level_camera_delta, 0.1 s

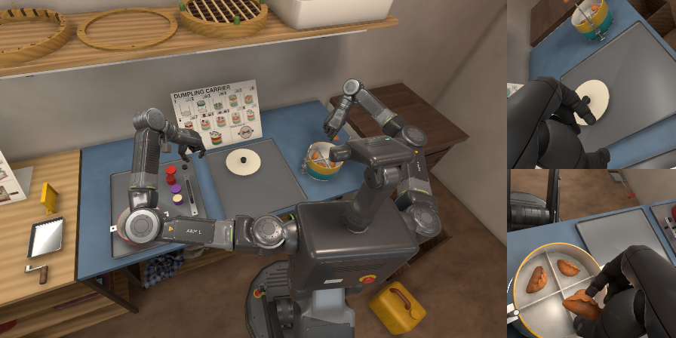R 404 797 843, 5 99 9, -58 10 -81, 13, tips 15 26 124, 15 64 125, 6 44 71, -10 41 62, -21 40 57. L -181 714 617, 0 100 0, -90 0 -43, 18, tips 15 -23 124, 15 -70 125, 6 -44 74, -10 -40 66, -22 -40 59. Base. Camera 985, 4 78 63, 100 -5 0

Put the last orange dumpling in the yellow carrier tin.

R507545505501485498487t500503500i501497499m500500500r500500500l500500500 L500500500500500500499t500501501i500500500m500501499r500500500l500500499 B500500500
